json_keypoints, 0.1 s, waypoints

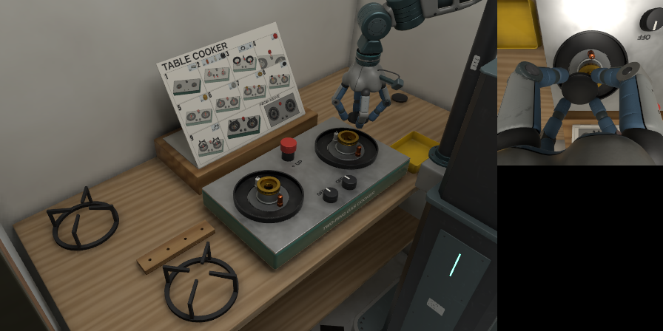R -143 393 187, 1 0 -100, -71 70 -1, 53, tips 0 -36 157, 36 0 157, 0 35 157, -36 0 157. Base. Camera -993 -183 832, 48 60 -64, 77 -64 -2
{"arm": {"points": [-143.6, 393.7, 306.6, -117.3, 367.7, 186.8, -168.7, 418.8, 186.4], "thumb": [0.0, -36.3, 156.8], "index": [35.7, 0.0, 157.1], "middle": [0.0, 35.2, 156.8], "ring": [-35.7, 0.0, 156.8]}, "base": [0.0, 0.0, 0.000]}

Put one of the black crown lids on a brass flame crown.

{"arm": {"points": [-166.3, 398.8, 315.5, -146.0, 378.2, 195.5, -186.3, 419.3, 195.5], "thumb": [0.0, -29.7, 155.0], "index": [22.8, 0.0, 152.8], "middle": [0.0, 22.8, 153.1], "ring": [-23.2, 0.0, 153.0]}, "base": [0.0, 0.0, -0.001]}
